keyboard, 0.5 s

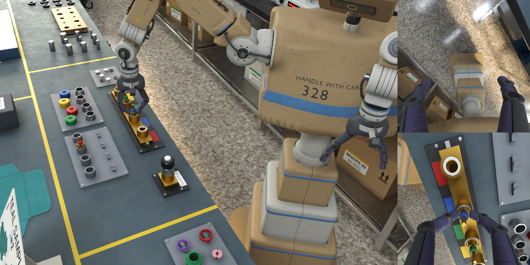R -202 764 1066, 0 100 0, -98 0 -18, 17, tips 0 -17 145, 0 17 146. L 420 635 693, 0 100 0, -99 0 15, 126, tips 0 75 146, 0 -74 147. Base. Camera 828, 2 63 78, 100 -4 0

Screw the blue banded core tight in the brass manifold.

R> q13 z8 thumb 0 -17 6 index 0 22 7
